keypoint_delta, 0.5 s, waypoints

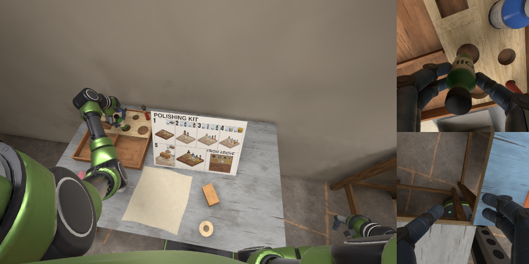R 501 726 11, 11 98 -15, 11 -16 -98, 53, tips 0 -36 146, 12 34 146, -12 34 146. L -410 769 545, 0 100 -1, 53 1 85, 28, tips 0 23 144, 12 -23 146, -12 -22 146. Base. Camera 887, 0 85 53, 100 0 0

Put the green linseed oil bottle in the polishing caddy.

R500500499499501505500499496t500500500i500500500m500500500 L542517586496499487504500516t500489496i500510497m500510497 B500500500
